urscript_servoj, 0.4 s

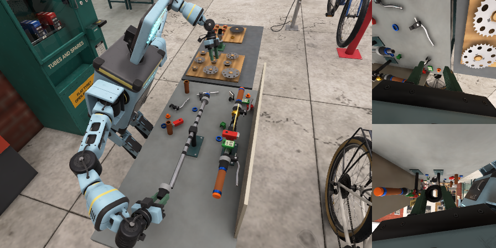R joints 103 80 -80 53 -31 104 60, 439 -558 174, 12 87 -48, -97 0 -25, 35. L joints 26 137 -22 110 -16 46 139, 436 442 224, 28 -36 -89, 39 89 -24, 49. Torso joints 389. Base. Camera 696 -886 987, -25 65 -72, 95 30 -6
servoj([1.8002, 1.3911, -1.3899, 0.9274, -0.5358, 1.8116, 1.0423]) # right
rq_move(174) # right
servoj([0.4472, 2.3857, -0.3771, 1.9142, -0.2796, 0.8042, 2.4215]) # left
rq_move(143) # left
set_torso([0.389])
set_base([0.000, 0.000, 0.0000])

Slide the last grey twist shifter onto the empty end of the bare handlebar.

servoj([1.7753, 1.3847, -1.3938, 0.9279, -0.5284, 1.7934, 1.0207]) # right
rq_move(254) # right
set_base([0.000, 0.000, -0.0001])
